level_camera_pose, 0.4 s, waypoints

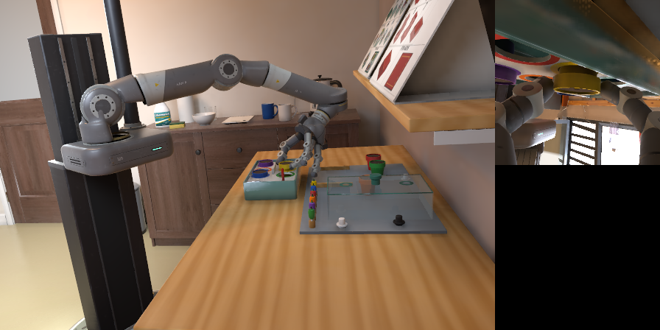R 104 346 1283, -67 64 -38, 52 3 -85, 47, tips 0 -37 176, 30 109 168, 0 33 178, -30 109 168. Base. Camera 422, -2 26 97, 100 9 0
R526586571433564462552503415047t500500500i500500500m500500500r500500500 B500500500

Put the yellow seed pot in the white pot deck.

R526587571434564462552503415033t500502499i500501500m500497499
